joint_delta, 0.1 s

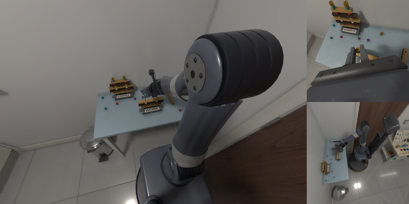R joints 1 15 118 73 22 86, 489 70 209, 62 34 -71, 48 -88 0, 16. Torso joints 462. Base. Head -14 53. Camera 13 135 719, 59 -15 -79, -25 -97 0

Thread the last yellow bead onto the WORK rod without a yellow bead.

R499531512610491383484 B500500500
